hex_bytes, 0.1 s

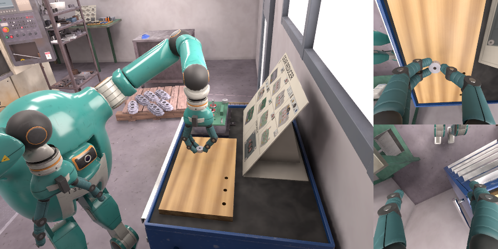R -303 461 388, 0 100 0, 59 0 80, 126, tips 0 -75 146, 12 74 147, -12 74 147. L 3 489 652, 0 100 0, 95 0 -32, 15, tips 0 17 145, 12 -15 147, -12 -15 147. Base. Camera 1534, -4 52 85, 100 8 0

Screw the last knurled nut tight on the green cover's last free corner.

8008008008008008000008008008008008008008008008008E285B7E17FA7F05CCFF3800800800800800800800800800800800800
